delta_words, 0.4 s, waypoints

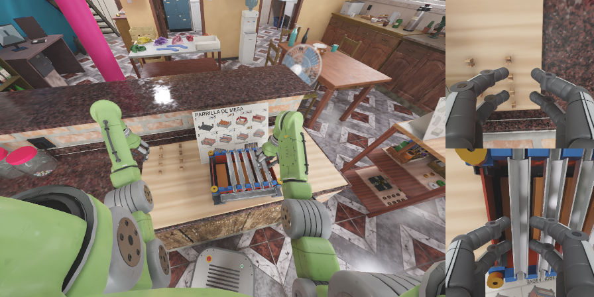R 201 601 395, -13 99 -2, -98 -13 -14, 24, tips 19 -19 146, 18 21 146, -18 21 146, -18 -19 146. L -387 563 403, 0 100 0, -99 0 -12, 29, tips 19 22 147, 18 -22 147, -18 -22 147, -18 23 146. Base. Camera 1677, 0 78 63, 100 0 0

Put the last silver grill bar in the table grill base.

R right 11 up 40 away 1 open 2t500498500i500501500m500501500r500498500 L close 1t500500500i500500500m500500500r500499500 B500500500
